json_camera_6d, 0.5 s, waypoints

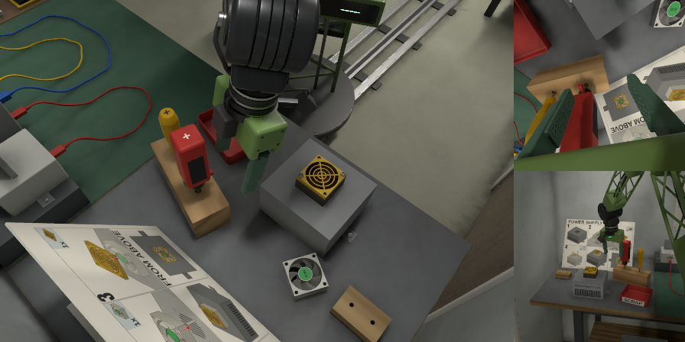R -34 -7 604, -19 61 77, 49 74 -46, 76. Camera 1472, 1 -53 -85
{"arm": {"position": [-0.034, -0.007, 0.604], "rotation": [0.848, -0.293, 0.443, 0.494, 0.740, -0.457], "gripper": 0.076}}

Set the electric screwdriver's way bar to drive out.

{"arm": {"position": [-0.043, 0.028, 0.651], "rotation": [0.847, -0.292, 0.443, 0.494, 0.739, -0.458], "gripper": 0.076}}
